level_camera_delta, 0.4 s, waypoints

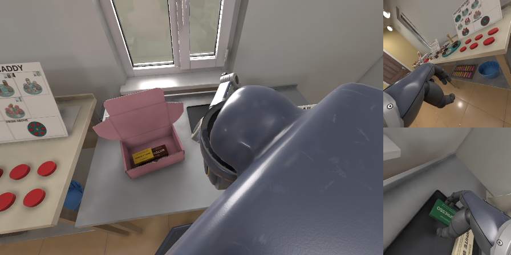R 275 653 654, 0 100 0, 96 0 29, 65, tips 14 7 124, 24 87 125, 7 87 125, -10 41 66, -22 39 60. L -471 483 -198, -31 93 21, 76 37 -53, 32, tips 15 -23 124, 24 -70 125, 7 -70 125, -10 -40 67, -21 -39 60. Base. Head -56 52. Camera 1434, 0 79 61, 100 0 0

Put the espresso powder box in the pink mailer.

R500504500t500500500i500500500m500500500r500500500l500500499 L500500500500500500499t500500500m500501500r500499500l500500500 B500500500
